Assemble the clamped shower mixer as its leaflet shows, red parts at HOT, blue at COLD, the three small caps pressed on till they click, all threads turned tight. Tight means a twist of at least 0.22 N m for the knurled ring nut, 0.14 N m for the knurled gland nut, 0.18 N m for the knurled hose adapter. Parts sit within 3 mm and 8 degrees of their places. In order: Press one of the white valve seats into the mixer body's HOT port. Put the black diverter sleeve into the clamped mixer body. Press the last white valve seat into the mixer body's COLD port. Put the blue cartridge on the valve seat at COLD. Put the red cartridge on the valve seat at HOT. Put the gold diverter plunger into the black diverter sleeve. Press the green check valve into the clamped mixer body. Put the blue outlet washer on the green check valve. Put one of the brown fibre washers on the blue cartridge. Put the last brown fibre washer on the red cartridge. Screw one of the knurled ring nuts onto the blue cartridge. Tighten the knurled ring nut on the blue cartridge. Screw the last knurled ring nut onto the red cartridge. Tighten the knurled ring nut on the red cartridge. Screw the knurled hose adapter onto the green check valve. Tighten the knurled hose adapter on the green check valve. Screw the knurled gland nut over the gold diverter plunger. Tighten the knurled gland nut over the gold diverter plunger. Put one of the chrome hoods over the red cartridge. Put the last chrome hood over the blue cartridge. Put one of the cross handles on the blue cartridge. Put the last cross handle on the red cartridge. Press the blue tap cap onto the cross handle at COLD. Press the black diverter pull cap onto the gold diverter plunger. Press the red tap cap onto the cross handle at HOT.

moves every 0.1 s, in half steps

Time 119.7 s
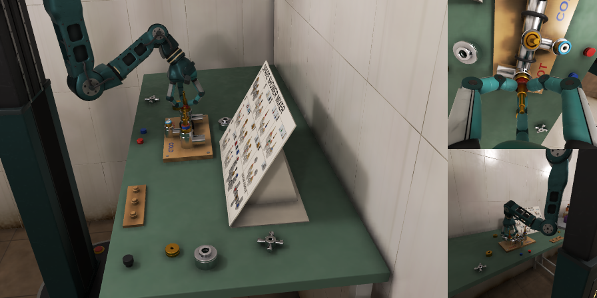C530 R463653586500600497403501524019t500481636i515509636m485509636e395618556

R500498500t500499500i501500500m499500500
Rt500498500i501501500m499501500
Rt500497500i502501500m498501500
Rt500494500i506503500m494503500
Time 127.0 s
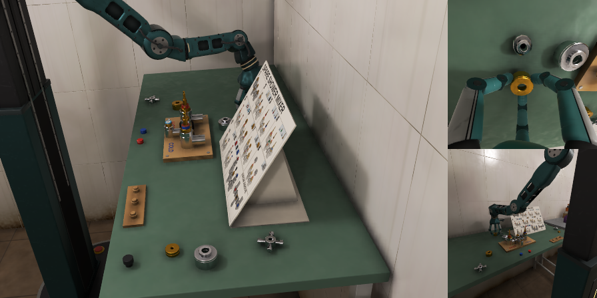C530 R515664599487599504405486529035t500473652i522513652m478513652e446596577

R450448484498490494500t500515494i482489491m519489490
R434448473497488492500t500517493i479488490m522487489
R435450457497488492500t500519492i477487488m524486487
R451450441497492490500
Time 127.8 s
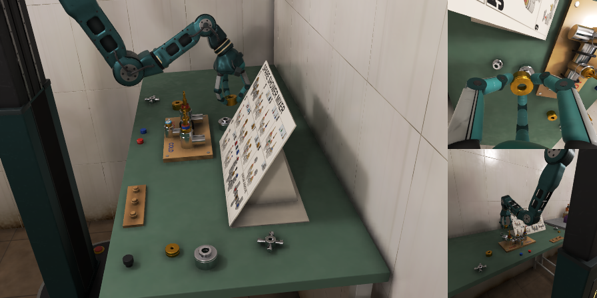C530 R501644578500600500403500523034t500473652i522513652m479512652e425611565

R504484475
R503492490
hold
R500500500
hold
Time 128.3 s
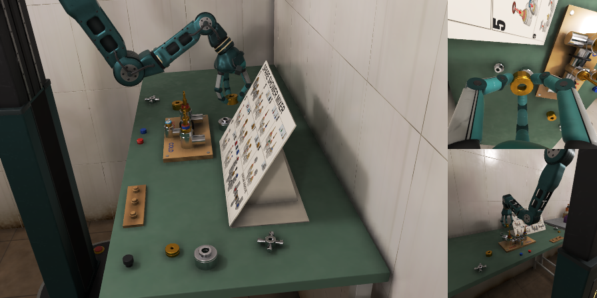C530 R501643576500600500403500524034t500473652i522513652m479512652e426611564

hold
R500498500
R500488500e500490500
R500472500e500474500
R500460500e500462500
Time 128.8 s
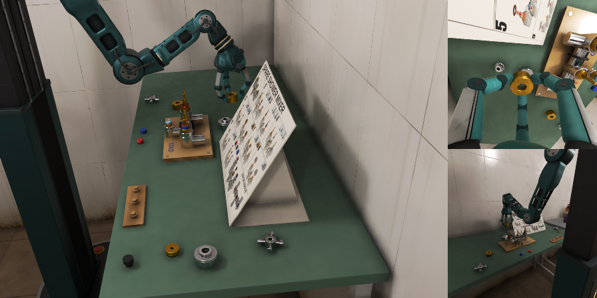C530 R501640576500600500403500524034t500473652i522513652m479512652e426609564

R500456500e500458500
R500462500e497460500
R500478500e497474500
hold
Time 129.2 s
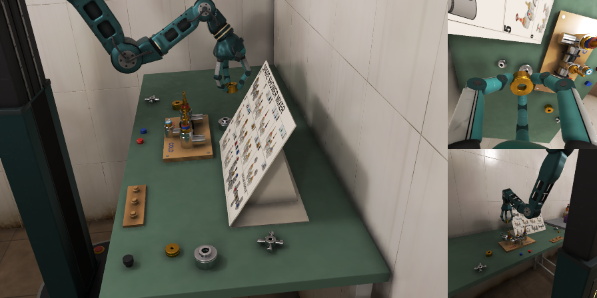C530 R501633576500600500403500524034t500473652i522513652m479512652e426601564

hold
R500498500
hold
hold
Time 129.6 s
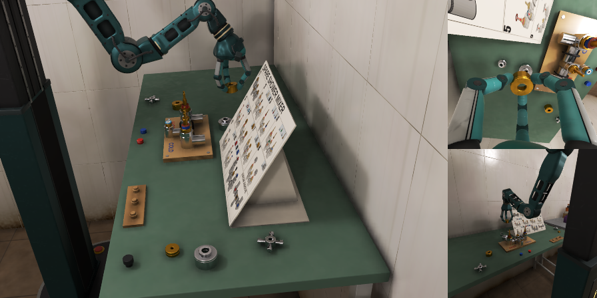C530 R501633576500600500403500524034t500473652i522513652m479512652e426601564

B497500495
B489500482
Rt500519491i478486488m522486488 B479501463
R493496497i478486488m522486488 B470501449
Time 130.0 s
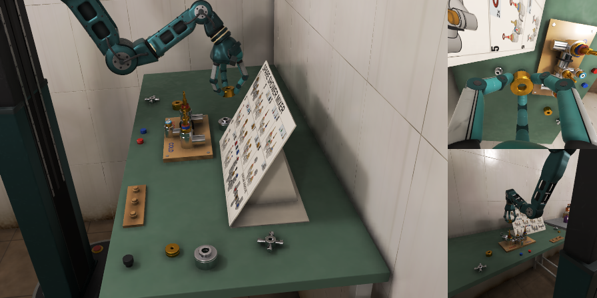C530 R497633566499600499405499532034t500473652i522513652m478512652e422601561

Ri478486488m522486488 B465502443
R493494497i478486488m522486488 B466502444
Ri478486488m523486488 B472501453
Ri478486488m523486488 B482501470
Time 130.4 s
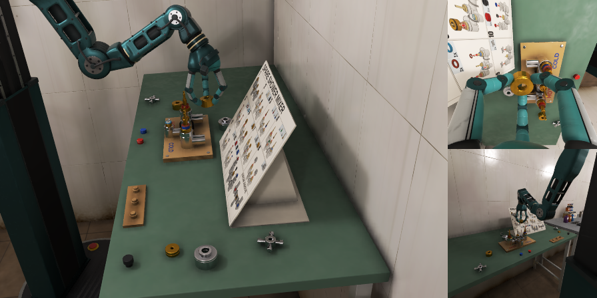C530 R482632548500600500411500546034t500473652i522513652m478512652e408601554

R510506503i478485488m522486488 B491500488
R510506503i478485488m523486488 B489500504
Ri478485488m523486488 B476500515
Ri478485488m523486488 B460499522
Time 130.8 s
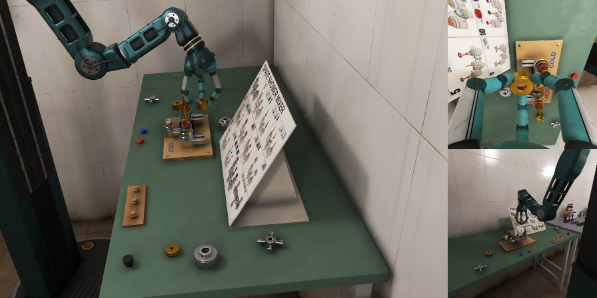C530 R478634551499600500410499544034t500473652i522513652m478512652e402601555

R482488506i478485488m523486488 B450499528
R480488507i478485488m523486488 B448499529
Ri478485488m523486488 B452499527
Ri478485488m523486488 B462499521
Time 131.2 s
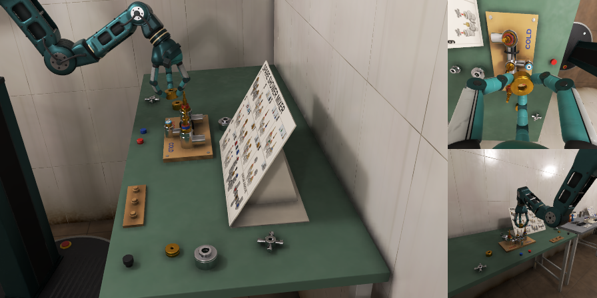C530 R453632567501600499407501537034t500473652i522513652m478512652e381601564

Ri478485488 B477500512
R514506495i478485488
R509504496i478485488
Ri478485488
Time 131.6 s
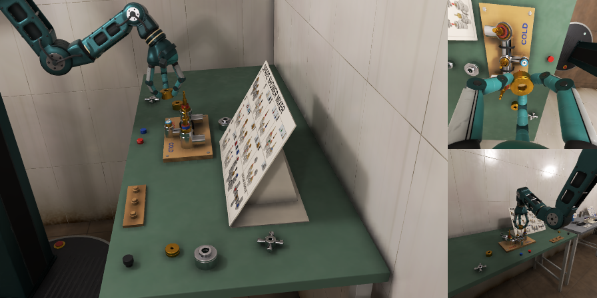C530 R452633568500600500406500535034t500473652i522513652m478512652e375601566

Ri478485488
Ri478485488
Ri478485488
Ri478485488
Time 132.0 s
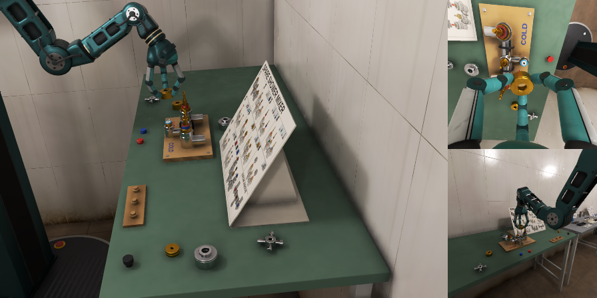C530 R451632568500600500407500536034t500473652i522513652m478512652e375601566

Ri478485488
Ri478485488
Ri478485488
R502498496i478485488
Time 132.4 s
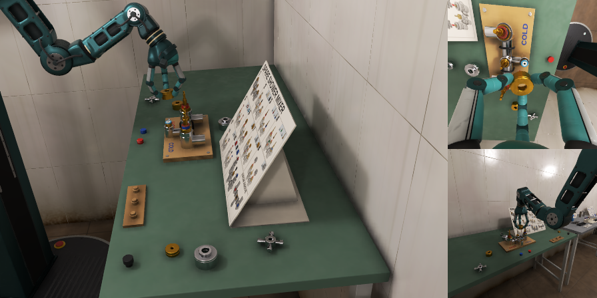C530 R452633568500600500407500536034t500473652i522513652m478512652e375601566

R510494483502500503500i478485488
R526494467503498508500i478485488
R540496449504496509500i478485488
R548498439505494511500i478485488
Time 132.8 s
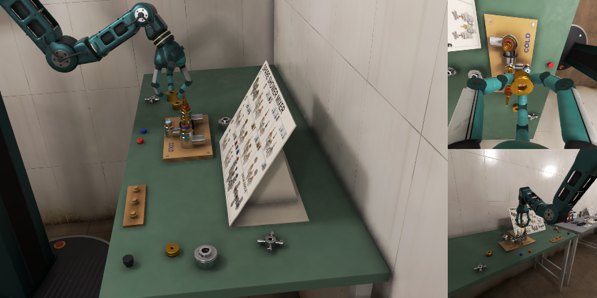C530 R458632560494600502406494534034t500473652i522513652m478512652e382598563

R550498435505494514500i478485488m523486488
R543500443504496512500i478485488m523486488
R532500458503496508500i478485488
R519500474501496504500i478485488
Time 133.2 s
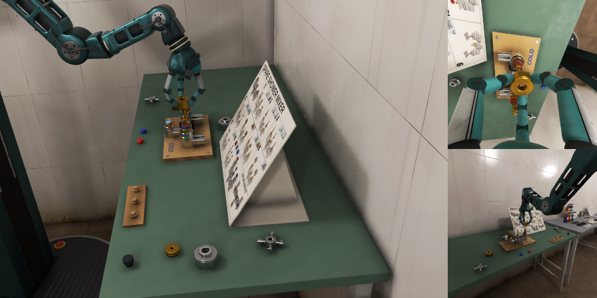C530 R466632549485599505406484530034t500473652i522513652m478512652e393590557

R507500490i478485488
Ri478485488
Ri478485488
Ri478485488m523486487
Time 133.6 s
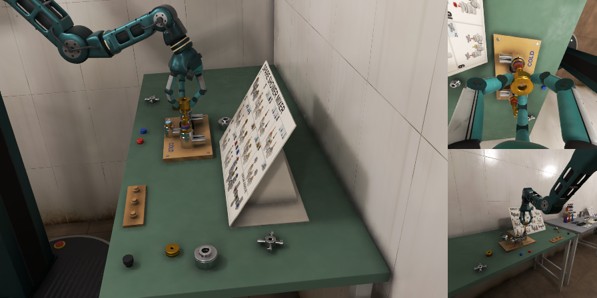C530 R466632549485599504406484529034t500473652i522513652m478512652e395589556

R498500501500500497500i478485488m523486487
R497504502503500493500i478485488m523486487
R496508501i478485488m523486487
R497510500i478485488m523486487
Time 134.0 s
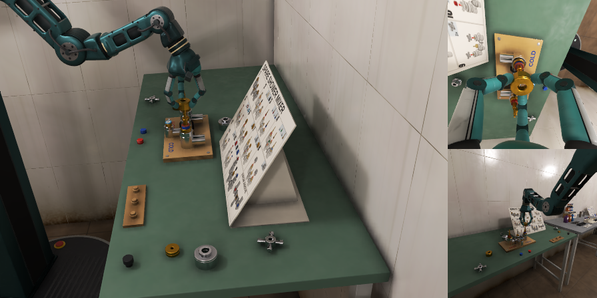C530 R466633549488599505405487529034t500473652i522513652m478512652e392591556

R500514500i478485488m523486487
R500516500i478485488m523486487
R500520500i478485488m523486487
R500528500i478485488m523486487
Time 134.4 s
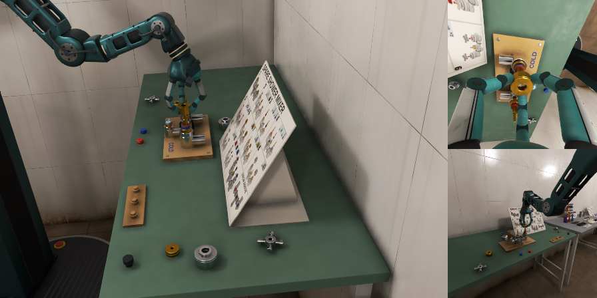C530 R466638549488599505405487529034t500473652i522513652m478512652e392591556

R500536500i478485488m523486487
R500538500i478485488m523486487
R500538500i478485488m523486487
R500538500i478485488m523486487
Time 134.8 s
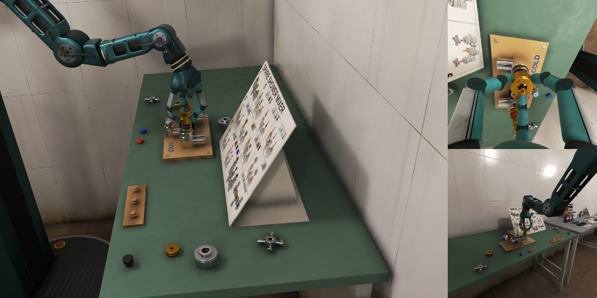C530 R466646549488599505405487529034t500473652i522513652m478512652e391592556

R500534500i478485488m523486487
R500524500i478485488m523486487
R500514500i478485488m523486487
R497506500500500497500i478485488m523486487
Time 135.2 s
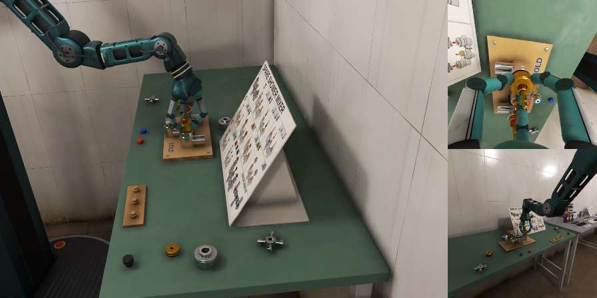C530 R466651549488599505405487529034t500473651i522513652m478512652e390592556

Ri478485488m522486488
Ri478485488m522486488
Ri479485488m522486487
R500500500501522502500i479485488m522486487
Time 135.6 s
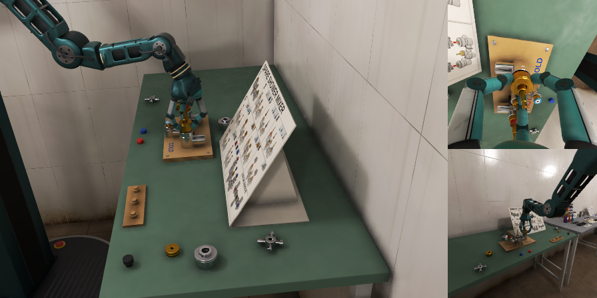C530 R466651549489599506406488531034t500473652i522513652m478512652e390593556

R500500500500564503500i479485488m522486487
R500500500501596504500i479485488m522486487
R500500500501608504500i479485488m522486487
R500500500501610502500i479485488m522486488
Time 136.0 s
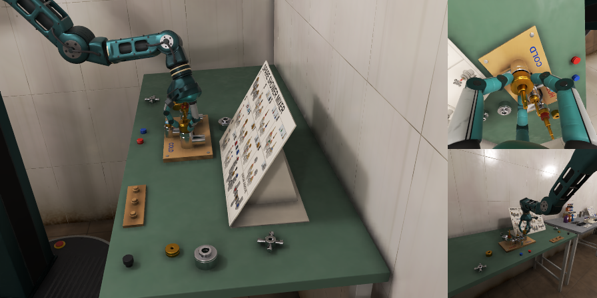C530 R466651549493599513448485584034t500473651i522513652m479512652e394590558

R500500500501612502500i479485488m522486488
R500500500501612502500i479485488m522486488
R500500500501610502500i479485488m522486488
R500500500501610502500i478485488m522486488
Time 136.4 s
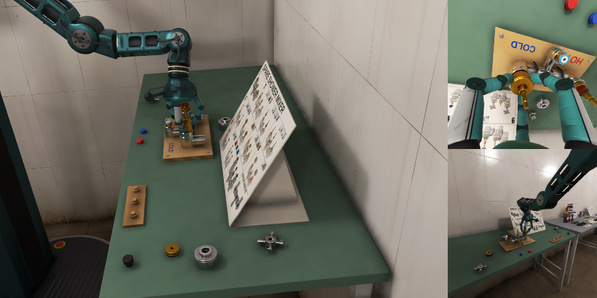C530 R466651549505599514527485595034t500473651i522513652m478512652e401583559

R500500500501610502500i479485488m522486488
R500500500501610502500i478485488m522486488
R500500500500610500500i478485488m522486488
R498500501502610499500i479485488m522486488
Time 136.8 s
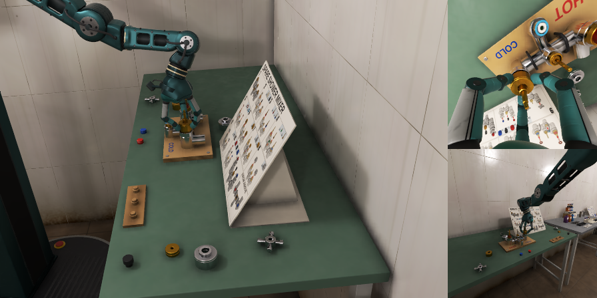C530 R466651549514599506588485545034t500473651i522513652m478512652e409575557

R498498501502610499500i478485488m522486488
R500500500501610502500i478485488m523486488
R500500500501610502500i478485488m523485487
R500500500502610499500i478485488m523486487
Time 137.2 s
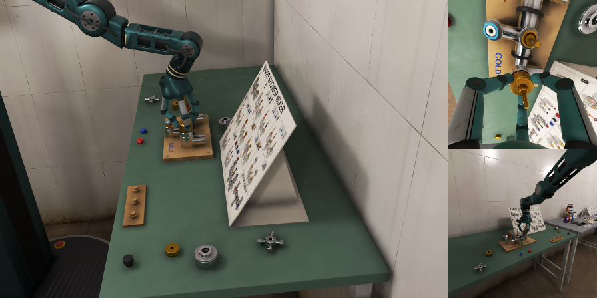C530 R466651549514599494593485466034t500473651i522513652m478512652e412570553

R500500500502610499500i478484488m523486488
R500500500502610499500i478484488m523486488
R500500500500610500500i478484487m523486487
R500500500500610500500i478484487m523486487
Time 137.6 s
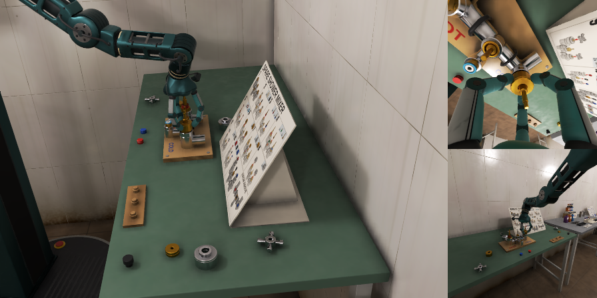C530 R466651549505599485538485409034t500473651i522513652m479512652e407577551

R500500500499610498500i478484487m523486487
R500500500499610498500i478484487m523486487
R500500500500610497500i478484487m523486487
R500500500499610498500i478484487m522486487
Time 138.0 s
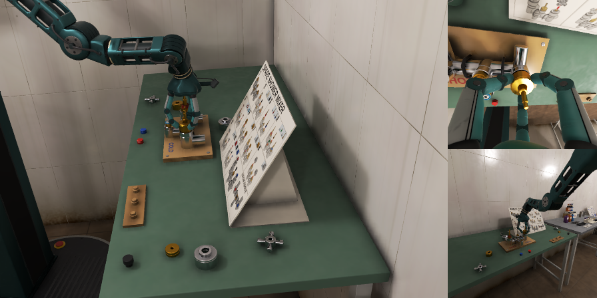C530 R466651549493599487460485410034t500473651i522513652m479512652e399585551

R500500500499612498500i478484487m522486487
R500500500499612498500i478484487m522486487
R500500500497610500500i478484487m522486487
R500500500497588500500i478484487m522486487
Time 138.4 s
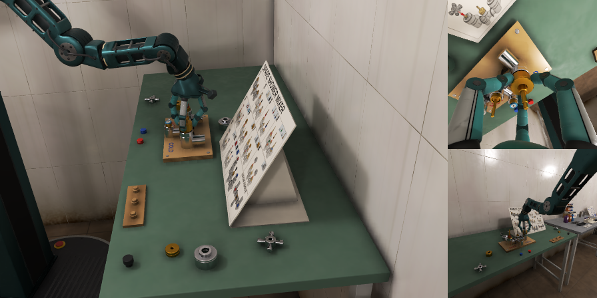C530 R466651549485599496407484467034t500473651i522513652m479512652e393590553

R500500500499546498500i478484487m522486487
Ri478484487m522486487
R500500500497502500500i478484487m522486487
Ri478484487m522486487
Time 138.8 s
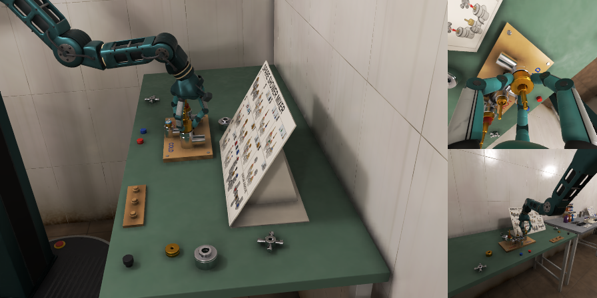C530 R466651549485599498403485479034t500473651i522513652m479512652e392591554

Ri478484487m522486487
R500500500498498501500t500511496i487491494m513492494
R501498502500496500500t500501500i499499500m501499500
R501498502500494500500t500499500i501500500m499500500
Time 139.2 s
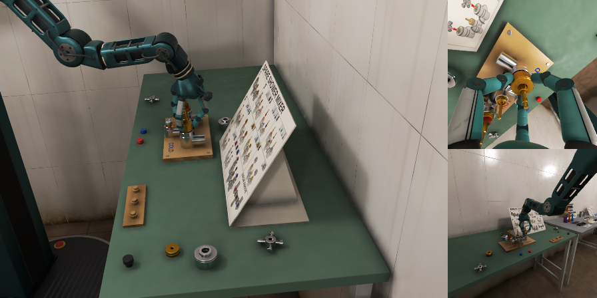C530 R466651549485599497404485477037t500472652i523513653m478513653e392591554

R500498500500492500500t500498500i501500500m499501500
R500498500498472501500i501501499m499501499
R500500500498428501500t500498499i501501499m498501499
R498500501500396500500t500497500i503502500m497502500
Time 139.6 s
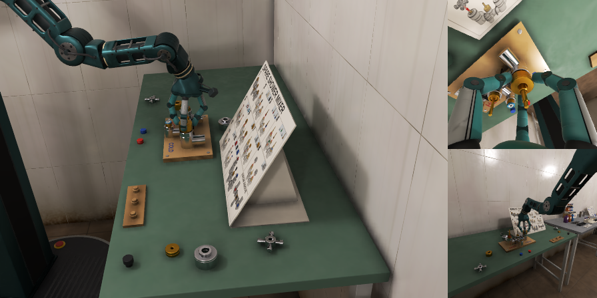C530 R466651549487599491419484444041t500470651i525514652m476514652e393590554

R498500501502384499500t500497500i502501500
R500500500502382499500t500499500
R500498500500382500500i502501500m497502500
R500498500500384500500t500500501
